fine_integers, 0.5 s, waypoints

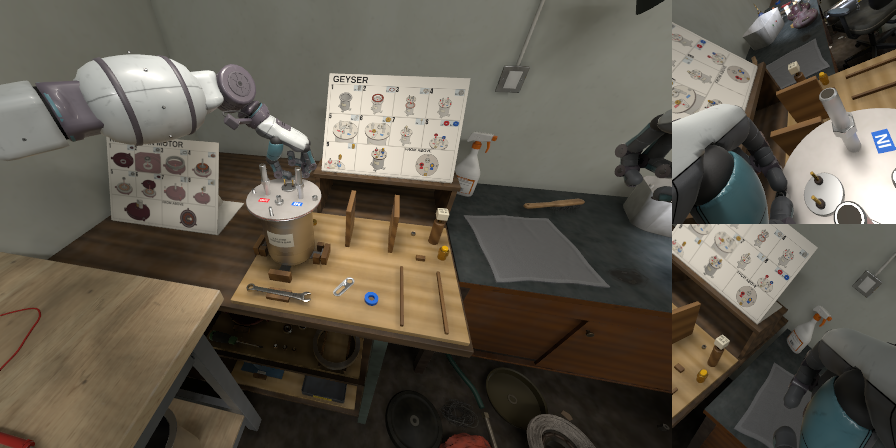R 637 -385 371, 0 1 -100, 98 19 0, 11, tips 24 36 133, 26 80 136, 9 54 93. L 818 247 227, 0 1 -100, -36 93 1, 1, tips 24 -42 133, 27 -70 135, 9 -56 80. Base. Head 11 40. Camera 226 16 581, 76 14 -64, 19 -98 0
63716,-38550,37082,-19918,-24241,-109,1079,2393,3620,13296,2620,8037,13564,870,5440,9297,81843,24690,22686,-5778,30865,95,81,2429,-4210,13315,2714,-7039,13538,885,-5623,7950,0,0,0,1889,6937

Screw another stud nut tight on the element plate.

63761,-38560,37054,-19937,-24225,9,1120,2382,3613,13296,2618,8041,13559,872,5444,9246,81867,24629,22619,-5954,30768,-19,711,2520,-3776,13311,2713,-7490,13531,884,-5618,8446,-7,12,9,1880,6937
